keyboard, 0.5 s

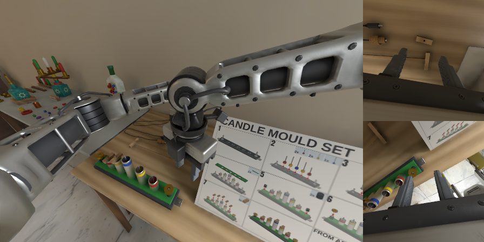R 14 285 194, 0 100 0, 70 0 -71, 40. L 10 361 412, 0 100 0, 83 0 -55, 61. Base. Camera 1244, 0 58 82, 100 0 0

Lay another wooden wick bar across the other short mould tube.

L> d4 f44 w2 e2
